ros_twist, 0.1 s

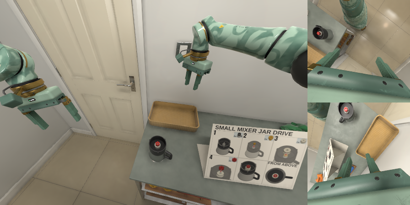R 575 -150 409, 1 -1 -100, 82 57 0, 42. L 357 354 369, -12 -19 -97, -23 96 -16, 110. Base. Head 3 40. Camera 125 4 669, 76 4 -64, 5 -100 0

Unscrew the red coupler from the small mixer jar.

right_twist: {linear: {x: -0.092, y: 0.092, z: -0.173}, angular: {x: 0.03, y: -0.01, z: -0.19}}
right_gripper: {position: 0.042}
left_twist: {linear: {x: 0.014, y: -0.134, z: -0.134}, angular: {x: -0.58, y: 0.42, z: 0.67}}
left_gripper: {position: 0.110}
cmd_vel: {linear: {x: 0.000, y: 0.000}, angular: {z: 0.00}}
head: {pan: 0.00, tilt: 0.00}
